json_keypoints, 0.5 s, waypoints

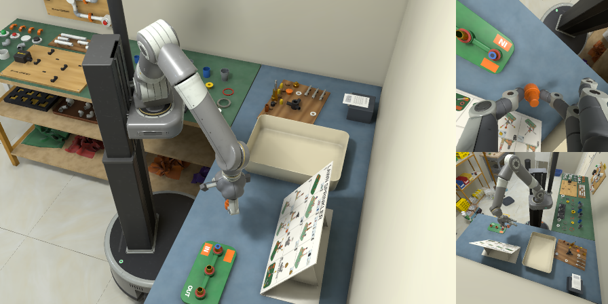R 344 -372 159, -3 15 -99, -23 96 15, 26, tips 0 -26 176, 30 102 174, 0 24 177, -30 95 176. Base. Camera 337 -1371 1413, 0 70 -71, 100 -1 0
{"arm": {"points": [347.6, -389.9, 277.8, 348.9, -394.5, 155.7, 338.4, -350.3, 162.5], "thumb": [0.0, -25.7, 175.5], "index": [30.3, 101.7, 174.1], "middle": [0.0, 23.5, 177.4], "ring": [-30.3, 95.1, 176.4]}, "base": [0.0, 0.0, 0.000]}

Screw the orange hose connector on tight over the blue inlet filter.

{"arm": {"points": [306.7, -495.5, 222.9, 306.2, -494.2, 101.9, 301.0, -463.5, 106.3], "thumb": [0.0, -10.5, 170.6], "index": [30.3, 108.1, 169.6], "middle": [0.0, 2.3, 169.2], "ring": [-30.3, 95.8, 175.8]}}
